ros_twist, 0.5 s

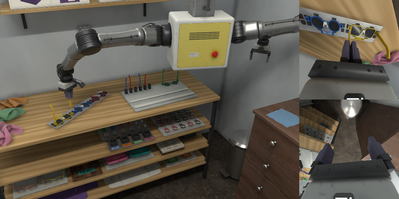R 241 -520 245, 0 0 -100, -57 -82 0, 94. L 67 730 149, 2 2 -100, -78 63 0, 5. Base. Camera -1389 459 959, 85 -12 -51, -14 -99 0

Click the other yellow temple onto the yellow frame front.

right_twist: {linear: {x: 0.000, y: 0.000, z: 0.000}, angular: {x: 0.00, y: 0.00, z: 0.00}}
right_gripper: {position: 0.094}
left_twist: {linear: {x: -0.001, y: 0.003, z: -0.012}, angular: {x: 0.00, y: 0.00, z: 0.00}}
left_gripper: {position: 0.000}
cmd_vel: {linear: {x: 0.000, y: 0.000}, angular: {z: 0.000}}
